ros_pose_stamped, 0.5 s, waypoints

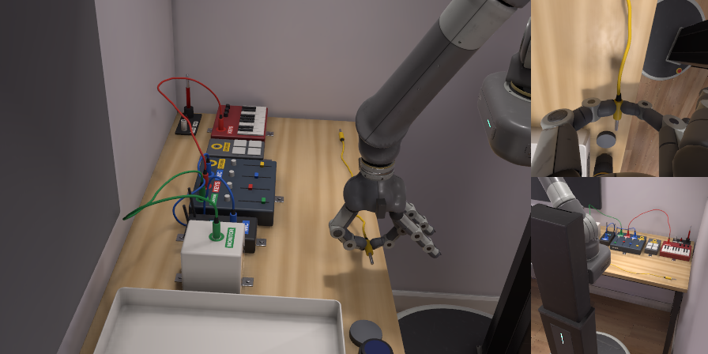R 365 248 871, -6 -3 -100, -98 -21 6, 5, tips 0 -17 156, 30 126 156, 0 11 159, -30 120 161. Base. Camera 436 1126 1564, 13 -83 -54, -98 -18 4
pose: {position: {x: 0.3647, y: 0.2485, z: 0.8715}, orientation: {x: 0.778, y: -0.628, z: -0.011, w: 0.031}}
gripper: {position: 0.0050}
thumb: {thumb_x: 0.0000, thumb_y: -0.0171, thumb_z: 0.1565}
index: {index_x: 0.0303, index_y: 0.1258, index_z: 0.1558}
middle: {middle_x: 0.0000, middle_y: 0.0113, middle_z: 0.1590}
ring: {ring_x: -0.0303, ring_y: 0.1202, ring_z: 0.1611}
base: {forward: 0.0000, left: 0.0000, turn_left: 0.000}

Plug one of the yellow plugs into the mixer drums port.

pose: {position: {x: 0.4584, y: 0.1805, z: 0.9733}, orientation: {x: 0.822, y: -0.547, z: 0.099, w: 0.124}}
gripper: {position: 0.0000}
thumb: {thumb_x: 0.0000, thumb_y: 0.0029, thumb_z: 0.1435}
index: {index_x: 0.0303, index_y: 0.1255, index_z: 0.1561}
middle: {middle_x: 0.0000, middle_y: -0.0205, middle_z: 0.1351}
ring: {ring_x: -0.0303, ring_y: 0.1205, ring_z: 0.1611}
base: {forward: -0.0001, left: 0.0000, turn_left: 0.001}
